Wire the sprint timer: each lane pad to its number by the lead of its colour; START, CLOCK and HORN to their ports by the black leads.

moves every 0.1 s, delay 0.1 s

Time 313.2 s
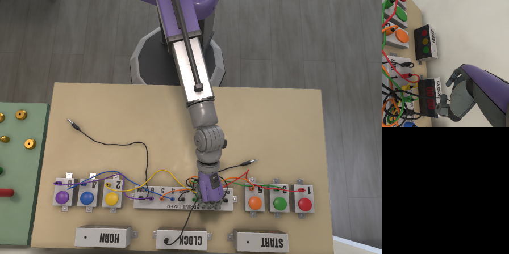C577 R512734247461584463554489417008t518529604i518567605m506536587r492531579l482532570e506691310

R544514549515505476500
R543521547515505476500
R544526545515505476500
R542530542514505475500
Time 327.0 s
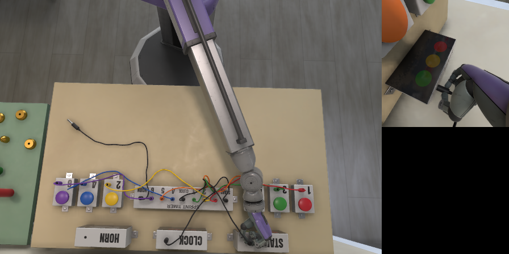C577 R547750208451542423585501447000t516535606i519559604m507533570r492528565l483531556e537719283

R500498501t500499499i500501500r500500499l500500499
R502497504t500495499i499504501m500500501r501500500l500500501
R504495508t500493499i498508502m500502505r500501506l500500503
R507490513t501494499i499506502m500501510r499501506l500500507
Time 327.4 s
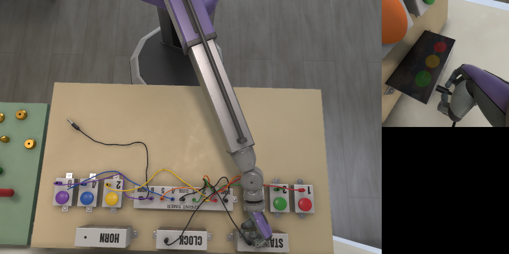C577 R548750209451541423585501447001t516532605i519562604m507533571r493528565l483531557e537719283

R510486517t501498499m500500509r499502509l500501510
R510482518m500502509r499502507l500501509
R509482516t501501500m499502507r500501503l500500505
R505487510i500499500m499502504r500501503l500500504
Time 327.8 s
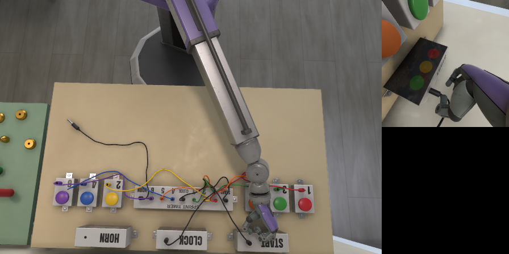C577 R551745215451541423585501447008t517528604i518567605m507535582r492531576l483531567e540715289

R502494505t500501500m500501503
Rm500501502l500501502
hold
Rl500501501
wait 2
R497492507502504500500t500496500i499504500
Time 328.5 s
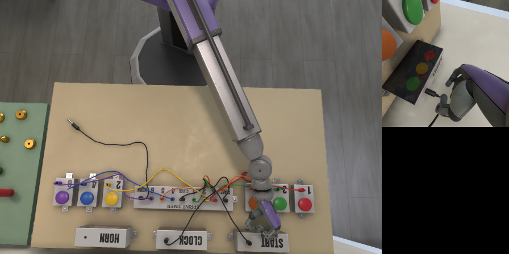C577 R552743217451541423585501447007t517529604i518566605m506536587r492531578l482532570e541712291

R493485514504508501500t500493501i499507500
R489477523507513501500t500494500i499506500l500500501
R485473531510516501500
R480471540512519501500
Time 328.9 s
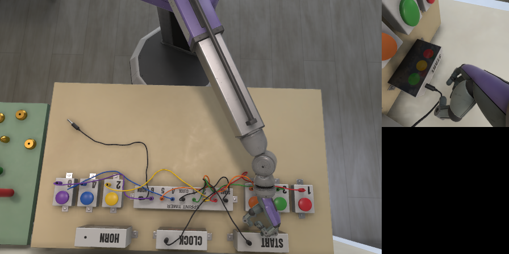C577 R550738222444545430579505439016t517523605i517572605m506536587r492531578l482532570e543706294

R474471547513520501500
R467475551514521500500
R461481551515521500500
R453488546515521499500
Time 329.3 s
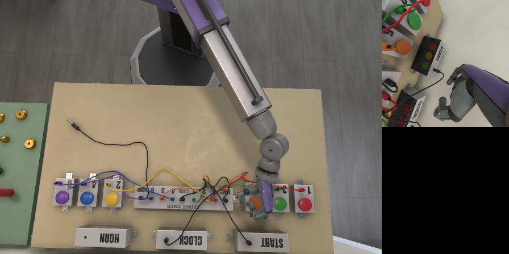C577 R539728239429554455561517423017t517523604i517573605m506536587r492531578l482532570e544691304

R446495539514521499500
R440502534513520499500
R438506530511519499500
R436509528510518498500
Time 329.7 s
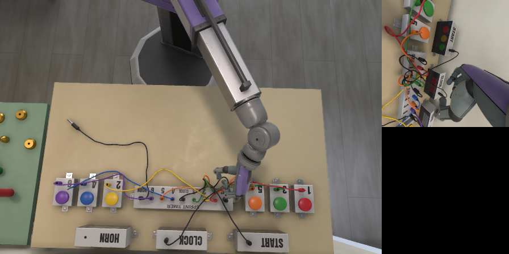C577 R519727256422561487539532414017t517523604i517573605m506536587r492531578l482532570e534683308

R435510527508518498500
R435510526507518499500
R435510526506517499500
R435510527505517499500
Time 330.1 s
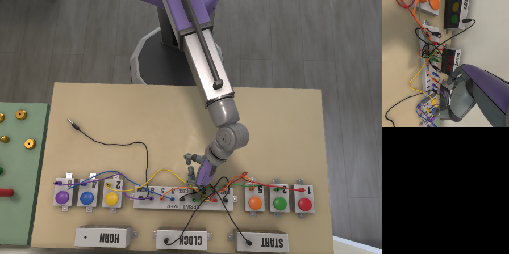C577 R494731268423563512519541411017t517523604i517573605m506536587r492531578l482532570e516684309

R434511527503517500500
R435510527502517501500
R435510527501517501500
R435510528499516502500
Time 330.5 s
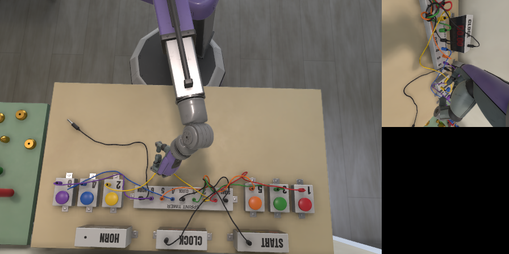C577 R468735279429562532499546411017t517523604i517573605m506536587r492531578l482532570e496687311

R435511528498516503500
R435512528496516504500
R435513527495516504500
R436515527494515505500
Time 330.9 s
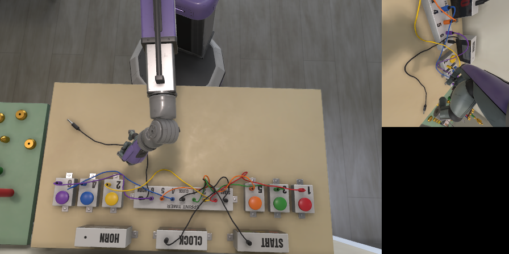C577 R443740290436562546478543412017t517523604i517573605m506536587r492531578l482532570e477691316

R436517526493515506500
R436521526491514508500
R438525525490514508500
R441528525488512509500
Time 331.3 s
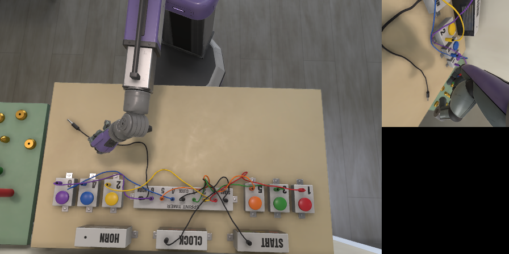C577 R419747300442562553458533416017t517523604i517573605m506536587r492531578l482532570e459699322

R443529523487511509500
R450531521487510509500
R458532517488508509500
R468531513490506508500
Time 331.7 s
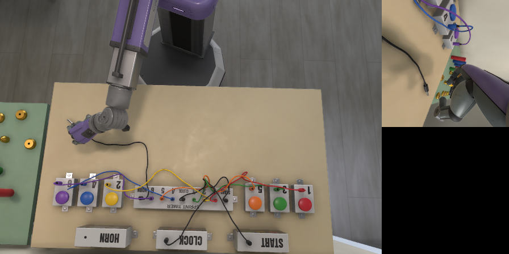C577 R397759309444564552441514420017t517523604i517573605m506536587r492531578l482532570e444712329

R476529510492503506500
R484524507495501503500
R490518505
R495510503
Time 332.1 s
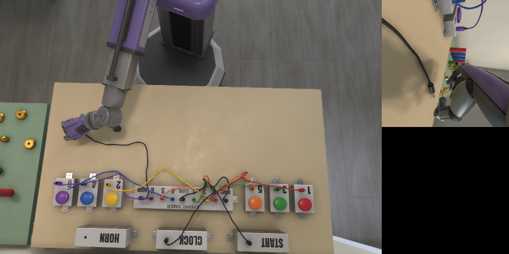C577 R386770313442565548436500423017t517523604i517573605m506536587r492531578l482532570e438724334

R498503501
hold
hold
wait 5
R500507500499502500500t500503500i500496500
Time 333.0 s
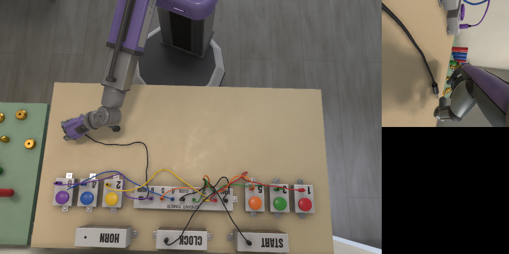C577 R385773313442565548436500423017t517523604i517573605m506536587r492531578l482532570e437726334

R500515499499504500500t500505500i500495500
R500517499i501495500
R500513500t500503500i501495500
R500508501t500502500i501495499
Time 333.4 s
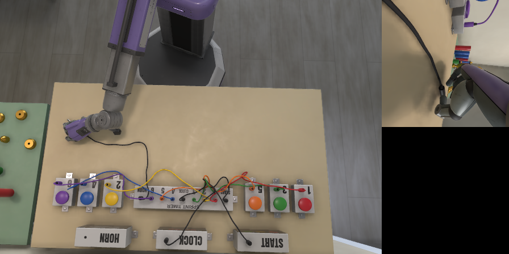C577 R385778313443566550434499425010t517527604i518568605m506536587r492531578l482532570e437731332

R500505501t500502500i500495499
Rt500503500i500495499
Rt500503500i500495499
Rt501503500i501495499
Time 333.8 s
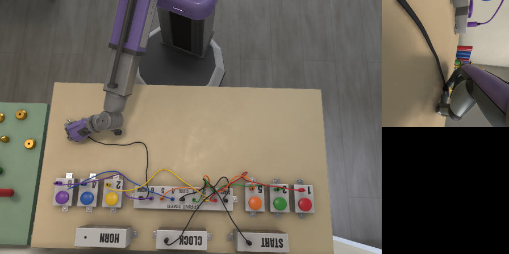C577 R385780313443566550434499425004t517530604i518562605m506536587r492531578l482532570e437733332

Rt501503500i501495499
Rt500504500i500496499
Rt501504497i501495497m500500499r500500499
R500498500t502516491i503485490m500499496r500499496l501500498
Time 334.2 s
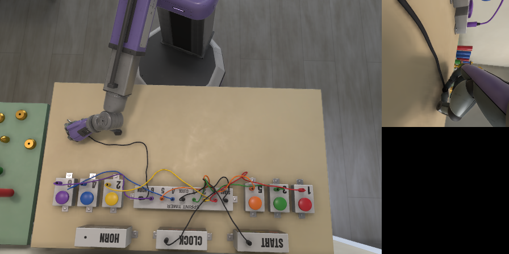C577 R385780313443566550434499425000t517533605i519559604m506536587r492531578l482532570e437733332

R500493500t504524483i506478481m500498496l501499496
R500487499t502520488i504482486m500498496r500499496l502499496
R500483498t502515491i503486490m500498496r500499496l502499496
R501480496t500512492i502489492m500498496r500499496l501499496
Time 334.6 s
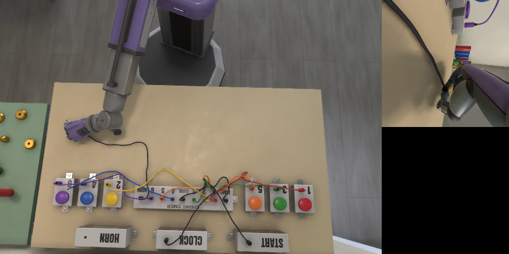C577 R385777313443566550434499425000t518535604i519557603m506534582r492530575l483531566e437731332

R501483496m500499496r500499496l501499496
R500490498m501499496r500499496l501499496
Rm501499496r500499496
R500499500t502510493m500499496r500499496l500500498
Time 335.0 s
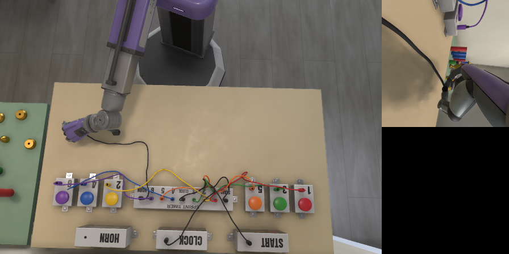C577 R386772311443566550434500425000t517536604i522558603m507533577r492529570l484530561e438726331

Rm500499496r500499496
hold
Rt501510492m500500497r500500496l500501499
hold
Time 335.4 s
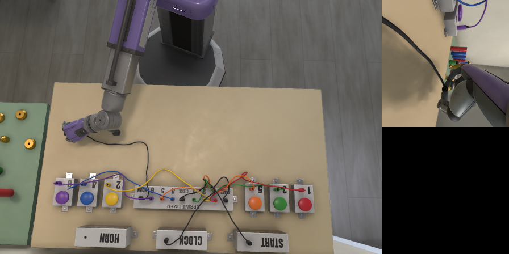C577 R386772311443566550434499425000t518536604i522558603m507532573r492528567l483530559e438726331

R500495499499500499500
R500487496496501497500i500487492m500501498r500500497l500501499
R502476491492502494500
R503466486489503492500
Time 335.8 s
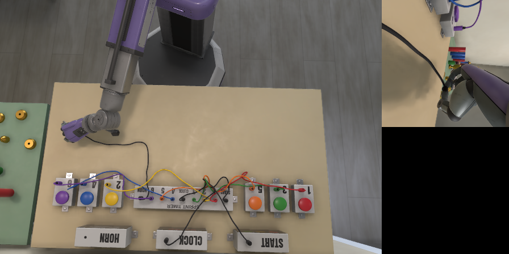C577 R386769310445569548433499426000t518536604i520558603m507532570r492528564l483531557e437723330

R506459477486504490500
R508455467483505488500
R511454458481505486500
R512455454481506486500t501514490i503485490l501500501
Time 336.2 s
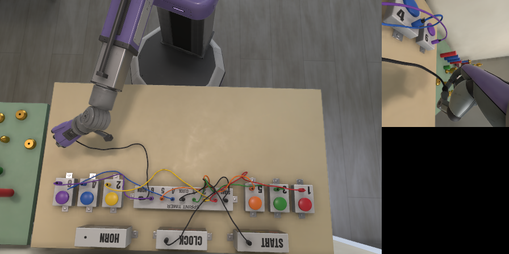C577 R390753299459584535428495430000t519536604i519558603m507533570r492528564l483531556e435707327

R512457451481506486500t502516488i504483488
R512459450481506486500t502519485i505480485
R513461450481506486500t502522482i505478482r499501499
R514462448481506485500t502524480i506477480
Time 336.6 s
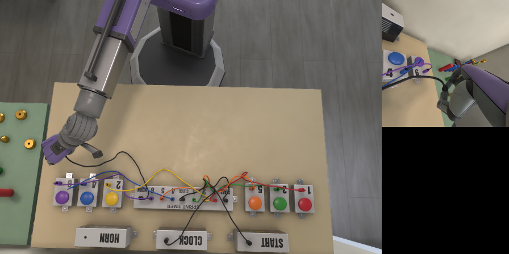C577 R396737278480597515422493438000t519536604i519558603m507533570r492528564l483531556e433689316

R514469445480507484500t502525478i506476478
R513478443480507484500
R514489440480507484500
R514498439481507484500
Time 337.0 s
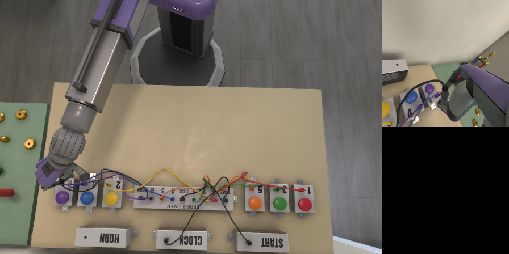C577 R402726255501599490415496448000t519536605i519558603m507533570r492529564l483531556e431678303

R514507439481507483500
R513514441481507484500
R512519447482507484500
R511523454483506485500
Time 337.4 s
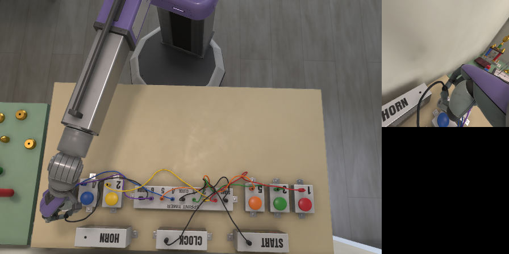C577 R409729229521591465410504457000t519536605i519558603m507533570r492529564l483531556e429681288

R508525465485505486500
R505527474487505488500
R503524483491504491500
R502520489
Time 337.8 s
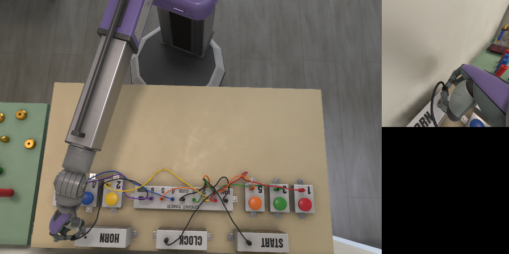C577 R413738214533578447408513462000t519536605i519558603m507533570r492529564l483531556e427693279

R502512494
Rt501521481i505478482r500500498
Rt500518484i504481486m500499498r500499497l500500498
R499499501t499514488i503485490
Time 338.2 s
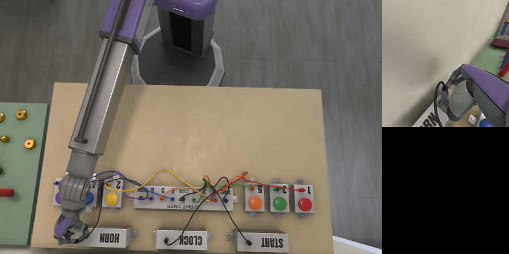C577 R414743212534576445408514462000t519536605i519558603m507533570r492529564l483531556e427699277

R499499501t499510490i502488493
Rm500500501r500501500l501500501
hold
hold
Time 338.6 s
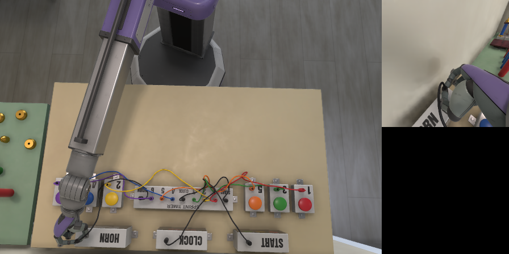C577 R413743212534576445408514462000t518537604i522559604m507532569r492528562l483531555e427699277

hold
hold
hold
R500500502500500499500
